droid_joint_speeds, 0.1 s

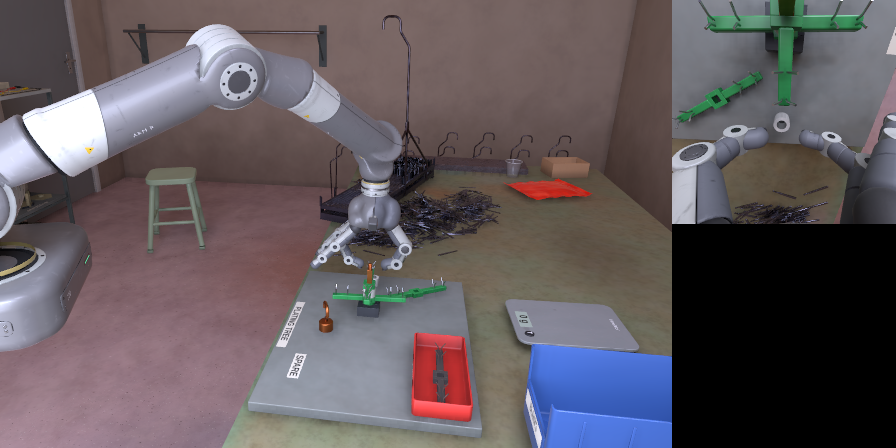R joints -10 61 23 64 -42 69 -143, 711 263 62, 0 0 -100, -93 37 0, 37, tips 0 -31 158, 30 125 157, 0 29 160, -30 124 157. Torso joints 672. Base. Camera 384 -762 574, 22 91 -36, 97 -23 1

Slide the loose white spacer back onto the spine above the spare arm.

[0.00, 0.10, -0.01, -0.04, 0.00, -0.07, 0.02, 0.76, 0.000, 0.000, 0.000, 0.000, 0.000, 0.000, 0.000, 0.000, 0.000, 0.000, 0.000, 0.000, -0.001, 0.000, 0.000, 0.00]
